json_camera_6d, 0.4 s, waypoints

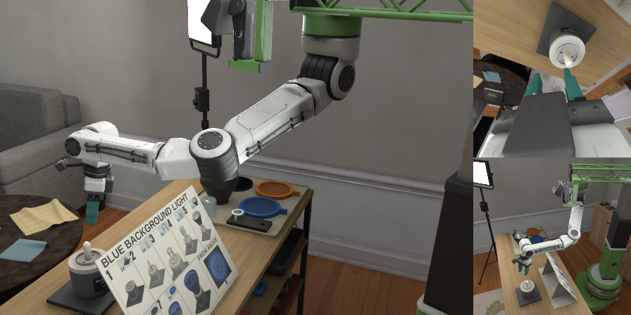R -390 155 1218, -20 92 35, 23 39 -89, 45. Base. Camera 1608, 1 -93 -36
{"arm": {"position": [-0.390, 0.155, 1.218], "rotation": [0.952, 0.099, 0.291, 0.232, 0.388, -0.892], "gripper": 0.045}, "base": [0.000, 0.000, 0.000]}

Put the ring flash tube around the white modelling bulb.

{"arm": {"position": [-0.324, 0.073, 1.336], "rotation": [0.875, 0.311, 0.371, 0.182, 0.498, -0.848], "gripper": 0.066}, "base": [0.000, 0.000, 0.000]}
